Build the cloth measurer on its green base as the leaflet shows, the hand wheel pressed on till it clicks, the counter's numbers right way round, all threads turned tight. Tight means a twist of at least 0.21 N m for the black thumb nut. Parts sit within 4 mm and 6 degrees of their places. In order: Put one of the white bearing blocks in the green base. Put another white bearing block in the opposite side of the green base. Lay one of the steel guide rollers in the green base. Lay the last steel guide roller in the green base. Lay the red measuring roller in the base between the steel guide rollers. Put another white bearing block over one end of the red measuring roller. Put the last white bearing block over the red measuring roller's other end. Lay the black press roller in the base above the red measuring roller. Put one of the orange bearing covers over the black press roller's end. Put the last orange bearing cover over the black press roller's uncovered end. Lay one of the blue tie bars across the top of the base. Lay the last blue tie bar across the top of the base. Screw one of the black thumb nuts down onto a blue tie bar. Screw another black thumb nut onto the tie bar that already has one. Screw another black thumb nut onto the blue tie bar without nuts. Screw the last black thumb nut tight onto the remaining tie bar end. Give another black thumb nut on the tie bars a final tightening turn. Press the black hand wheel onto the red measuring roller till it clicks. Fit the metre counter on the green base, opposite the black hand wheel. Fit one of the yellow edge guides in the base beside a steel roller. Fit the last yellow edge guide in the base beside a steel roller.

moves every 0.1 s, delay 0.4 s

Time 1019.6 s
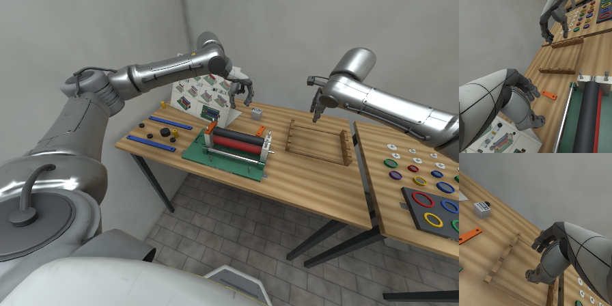C548 R581590382500600500536500593050t513518634i525584635m506584635r489584631e620553283 L511587397501600498408500460039t514477634i525423636m507421635r489456571e411551345

L520511505501517500500
L516517503501517500500
L513522502501518500500
L511526502501518500500
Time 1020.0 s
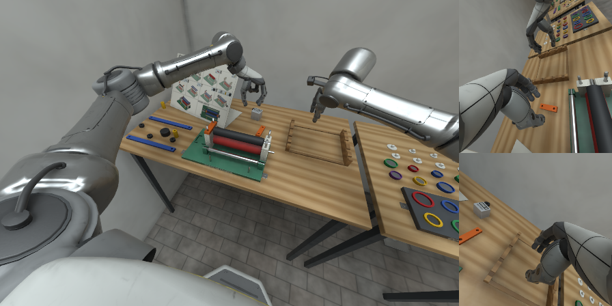C548 R581590382500600500536500593050t513518634i525584635m506584635r489584631e620553283 L522588400501600498401500486040t514477634i525422636m507421635r489457571e426552350

L510528502501517500500
L510528501501517500500
L510527501502518500500
L509526501502517500500
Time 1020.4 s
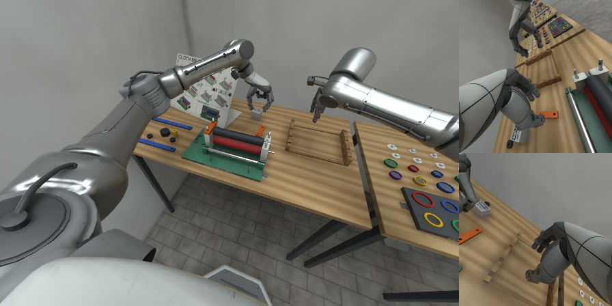C548 R581590382500600500536500593050t513518634i525584635m506584635r489584631e620553283 L529598402500600498401501513040t514477634i525422636m507421635r489457571e439557351

L508525501501515501500
L505523500501510501500
L502519498
L499509498501501500500
